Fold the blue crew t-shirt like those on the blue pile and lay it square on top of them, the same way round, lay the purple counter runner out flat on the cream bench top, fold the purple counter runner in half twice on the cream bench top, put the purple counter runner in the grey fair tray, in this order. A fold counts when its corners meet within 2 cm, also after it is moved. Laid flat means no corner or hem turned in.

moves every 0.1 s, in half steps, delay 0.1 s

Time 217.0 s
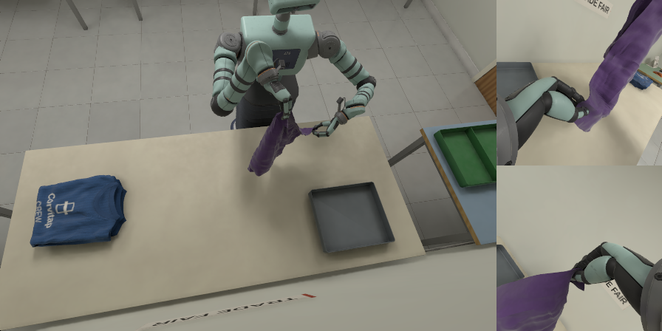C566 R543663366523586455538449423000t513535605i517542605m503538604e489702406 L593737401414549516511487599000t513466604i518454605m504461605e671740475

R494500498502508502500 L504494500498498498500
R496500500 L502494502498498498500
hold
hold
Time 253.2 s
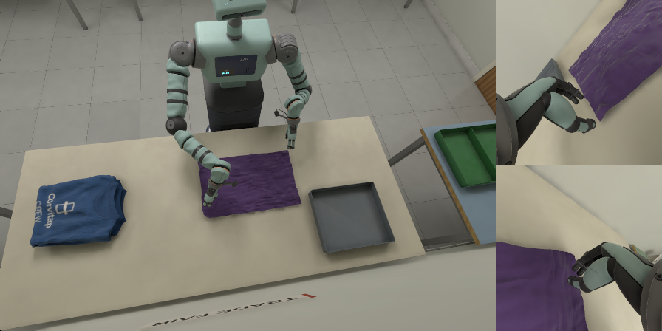C566 R478788326498600498443498418011t513527604i518551605m503551605e441737402 L572775405500600500485500599043t513489604i518432606m503433606e598769485

R498520486
R496512494
R498508500
R498508502
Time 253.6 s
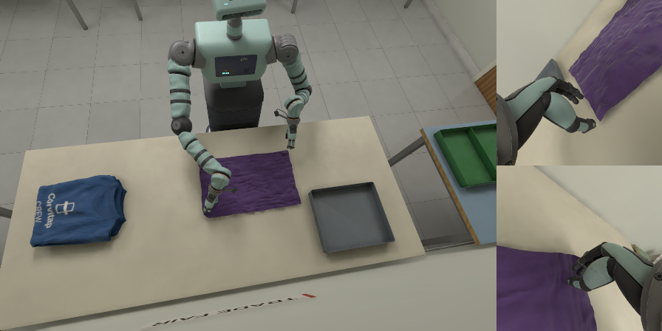C566 R477792323498600498444497417012t513527605i518552606m503551605e444737401 L572775405500600500485500599043t513489604i518432606m503433606e598769485

R498508502
R498506502
R498506502
R498508502
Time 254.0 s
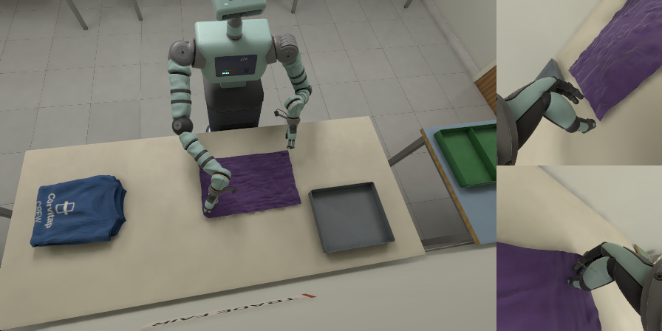C566 R477795323498600498444497417012t513527605i518552606m503551605e445737402 L572775405500600500485500599043t513489604i518432606m503433606e598769485

R498506502
hold
R498500504
hold
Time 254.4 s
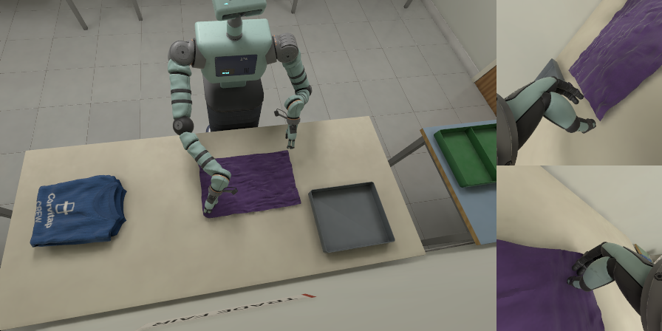C566 R477796323498600497444497417012t513527605i518552606m503551605e445737402 L572775406500600500485500599043t513489604i518432606m503433606e598769485

hold
R498500500498500500500t499498500i500501500m500502501
R496502500498500502500t499497500i500502500m500503501
R494502500498500502500t500497499i500503500m500503500
R494502500498500502500t500497500i500502500
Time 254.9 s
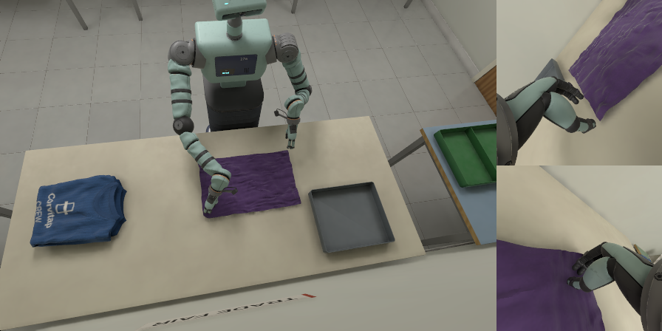C566 R477796323498600497444496417015t513526604i518553605m503553606e446737402 L572775406500600500485500599043t513489604i518432606m503433606e598769485

R494502498t500495500i500503500m500503500
R494502498t499495500i500503500m500503500
R494502498t499493500i500504500m500505500
R494502498m500503500
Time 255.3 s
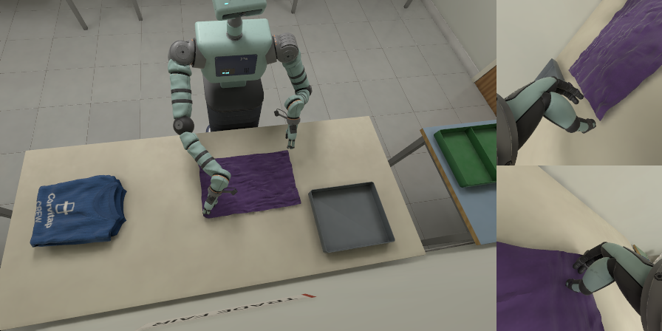C566 R476796322497600496444495418025t513520604i518557605m503557605e446737402 L572775406500600500485500599043t513489604i518432606m503433606e598769485

R494502498t499492500i500505500m500505500
R494502498i500503500m500503500
R494502498t499491500i500505500m500505500
R494502498m500503500
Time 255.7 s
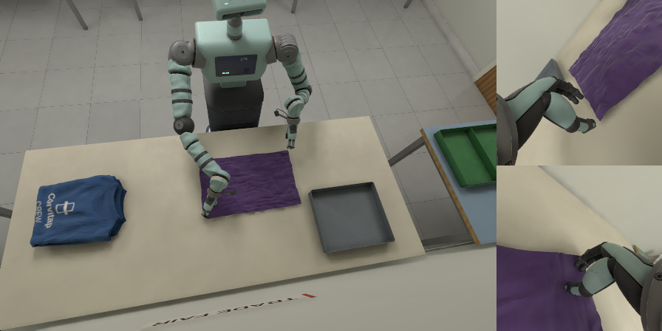C566 R476796321497600496444495418035t513515604i518562606m503562605e446737401 L572775406500600500485500599043t513489604i518432606m503433606e598769485

Rt499491500i500505500m500504500
R496502500i500503500
R494502498t499490500i500505500m500505500
Ri500503500
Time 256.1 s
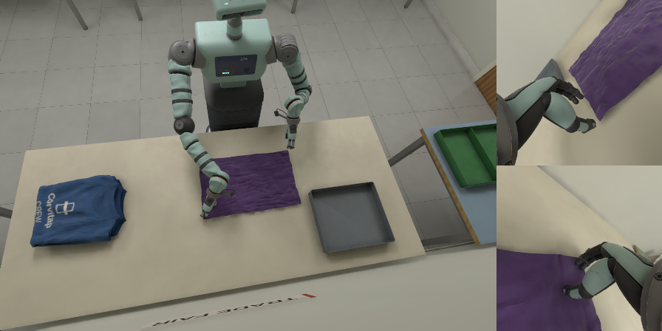C566 R475796320497600496444495418046t513509604i518567606m503567605e447736401 L572775406500600500485500599043t513489604i518432606m503433606e598769485

R496502500t499490500i500505500m500505500
R496502498i500504500m500504500
R496502498t500492500i500505500m500505500
R496502500t500493500i500504500m500504500
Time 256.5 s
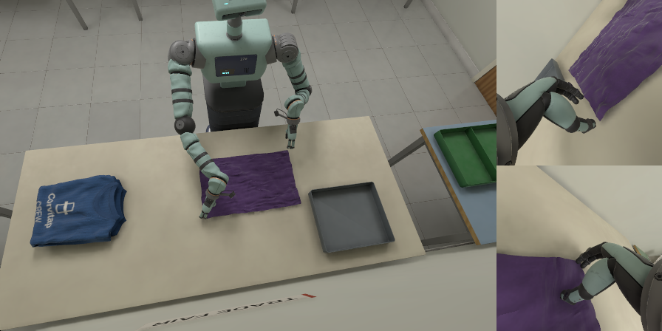C566 R474796319497600496444495418057t512502604i518572606m503572605e448735401 L572775406500600500485500599043t513489604i518432606m503433606e598769485

R494502500t501493500i500504500m500504500
R494502498
Rt501497500
Rt501500500
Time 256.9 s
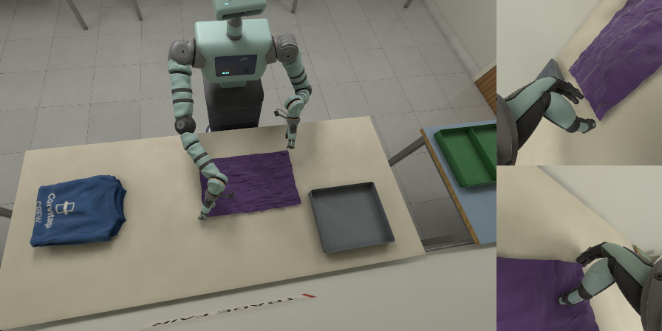C566 R474796318497600496444496417067t512496604i518576606m503576605e448735401 L572775406500600500485500599043t513489604i518432606m503433606e598769485

Rt501501501
Rt501502501
Rt501503501
Rt501504500
Rt501505500
Rt501506500
R498500502t502506500
R496492502t502507501 L498498496
R494482500 L500498492
